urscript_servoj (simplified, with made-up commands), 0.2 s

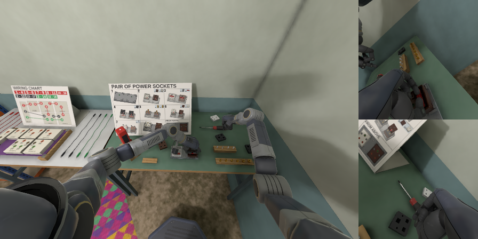R joints 15 49 -20 53 33 -67 -30, 672 -190 103, 0 0 -100, 87 49 0, 0, tips 22 44 81, 17 47 124, 6 43 74, -10 40 66, -22 39 60. L joints 27 50 -80 67 84 -54 -56, 503 -4 30, 1 -9 -100, -14 99 -9, 1, tips 18 -35 107, 19 -57 108, 6 -44 66, -10 -41 59, -21 -41 53. Torso joints 629. Base. Camera 116 13 694, 70 12 -70, 17 -99 0
right: servoj([0.2607, 0.8590, -0.3537, 0.9294, 0.5828, -1.1773, -0.5247])
right: rq_move(255)
right: set_thumb([0.022, 0.044, 0.081])
right: set_index([0.017, 0.047, 0.124])
right: set_middle([0.006, 0.043, 0.074])
right: set_ring([-0.010, 0.040, 0.066])
right: set_little([-0.022, 0.039, 0.060])
left: servoj([0.4653, 0.8788, -1.4046, 1.1657, 1.4661, -0.9382, -0.9750])
left: rq_move(252)
left: set_thumb([0.018, -0.035, 0.107])
left: set_index([0.019, -0.057, 0.108])
left: set_middle([0.006, -0.044, 0.066])
left: set_ring([-0.010, -0.041, 0.059])
left: set_little([-0.021, -0.041, 0.053])
set_torso([0.629])
set_base([0.000, 0.000, 0.0000])

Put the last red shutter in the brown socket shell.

right: set_thumb([0.021, 0.044, 0.081])
right: set_index([0.017, 0.048, 0.125])
left: servoj([0.4596, 0.8691, -1.4024, 1.1503, 1.4661, -0.9305, -0.9897])
left: rq_move(255)
left: set_thumb([0.018, -0.037, 0.105])
left: set_index([0.019, -0.054, 0.107])
left: set_middle([0.006, -0.044, 0.067])
